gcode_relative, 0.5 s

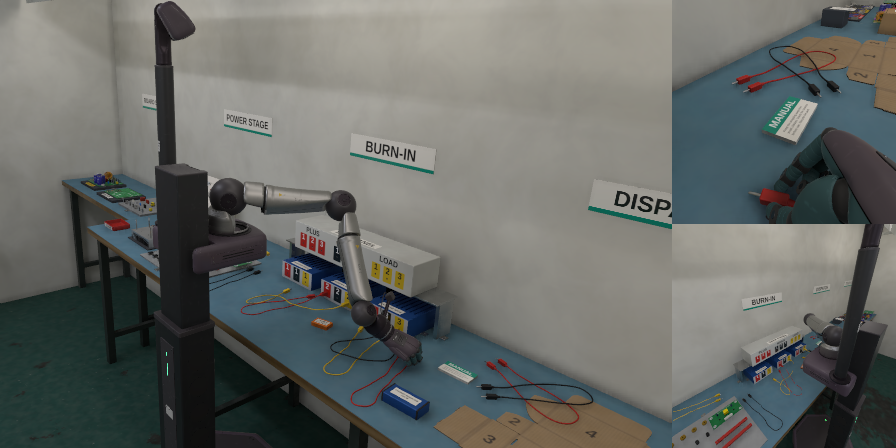R 423 -486 17, 56 12 -82, 21 -98 0, 3, tips 15 32 125, 16 58 126, 6 43 74, -10 40 66, -21 40 59. Base. Camera -786 -1359 887, 66 69 -29, 73 -68 5

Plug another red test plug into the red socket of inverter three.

G91 G1 X0.4 Y0.5 Z27.5 A0.0 B0.0 C0.0 S0.0
M100 (thumb) 1.9 14.4 -4.9
M100 (index) 2.5 -12.4 -5.5
M100 (middle) 0.1 0.2 -5.7
M100 (ring) 0.0 0.0 -4.1
M100 (little) -0.3 0.0 -3.5
